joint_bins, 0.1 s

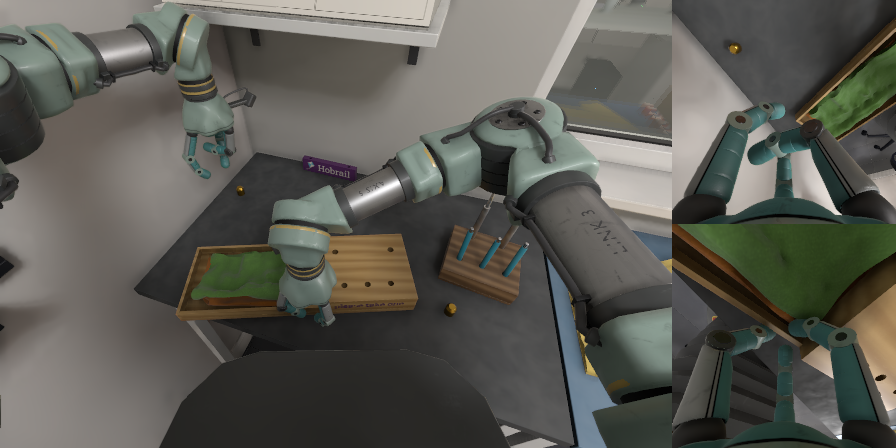R joints 93 4 -111 109 -118 83 -19, 372 43 30, 0 0 -100, 18 -98 0, 21, tips 0 -19 146, 18 4 145, -14 10 145. L joints 106 24 -113 58 -101 101 -112, 635 233 180, 0 0 -100, -34 -94 0, 35, tips 0 -28 102, 7 -4 147, -36 -20 146. Torso joints 291. Base. Head -1 47. Camera 105 1 566, 68 -1 -74, -1 -100 0

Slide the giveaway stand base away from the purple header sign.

129 128 129 128 129 128 128 71 128 126 128 128 129 128 128 128 128 128 128 128 128 128 128 128 63 128 128 128 128 128 128 128 128 128 128 128 128 128 128 128
